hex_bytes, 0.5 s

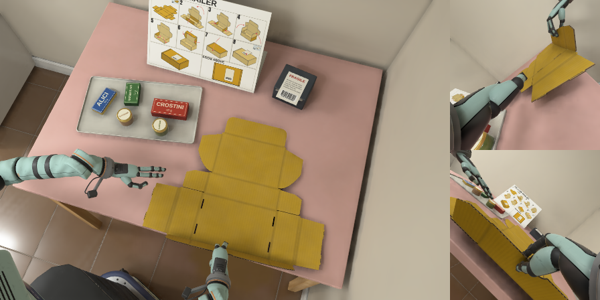R -23 1210 177, -2 93 37, 23 -36 90, 0, tips 12 36 105, 17 45 105, 1 45 105. L -274 1237 401, 27 96 -5, -95 25 -17, 35, tips 46 -76 57, 22 -120 83, 3 -129 86. Base. Camera 2080, 0 93 38, 100 0 0

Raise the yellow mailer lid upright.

82B88A69B804908866FFF8008008008008008008008008004DE723AD28898C79528F5800800800800800800800800800800800800
